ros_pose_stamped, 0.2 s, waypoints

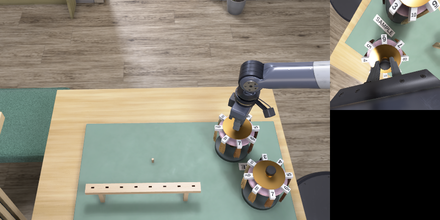R 565 -133 171, 0 0 -100, 52 85 0, 28. Base. Camera 821 539 1144, -1 -60 -80, -100 3 0
pose: {position: {x: 0.5648, y: -0.1326, z: 0.1714}, orientation: {x: 0.272, y: 0.962, z: 0.000, w: 0.001}}
gripper: {position: 0.0283}
base: {forward: 0.0000, left: 0.0000, turn_left: 0.000}

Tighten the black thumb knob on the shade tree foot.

pose: {position: {x: 0.5661, y: -0.1325, z: 0.1691}, orientation: {x: 0.355, y: 0.935, z: 0.000, w: 0.001}}
gripper: {position: 0.0236}
base: {forward: 0.0001, left: 0.0001, turn_left: 0.000}
